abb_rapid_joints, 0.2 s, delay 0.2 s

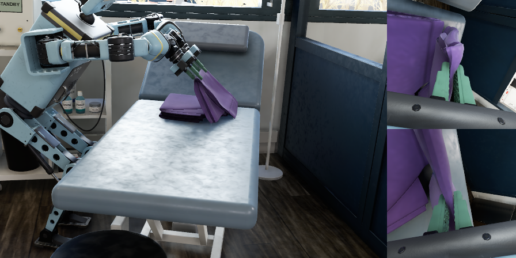R joints 134 19 -97 94 51 -75 -8, 677 -47 889, 74 0 -67, 67 0 74, 10. L joints 138 32 -102 101 52 -69 -10, 677 136 887, 74 1 -67, 67 0 74, 8. Torso joints 266. Base. Camera 924 -2128 1358, -12 94 -32, 99 14 4
T_ROB_R: MoveAbsJ [134.2,19.1,-96.6,93.5,50.6,-74.9,-8.1], vmax, fine, tool0;
T_ROB_R: g_MoveTo 9.6;
T_ROB_L: MoveAbsJ [138.2,32.3,-102.2,101.4,52.3,-68.8,-10.1], vmax, fine, tool0;
T_ROB_L: g_MoveTo 8.4;
Set_torso [266.4];
Set_base [0.0,0.0,0.0];

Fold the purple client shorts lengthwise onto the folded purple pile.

T_ROB_R: MoveAbsJ [133.6,20.6,-96.8,99.7,48.9,-77.9,-4.2], vmax, fine, tool0;
T_ROB_R: g_MoveTo 6.4;
T_ROB_L: MoveAbsJ [137.7,34.1,-102.3,107.4,50.2,-71.4,-6.3], vmax, fine, tool0;
T_ROB_L: g_MoveTo 5.9;
Set_base [0.2,0.0,0.0];
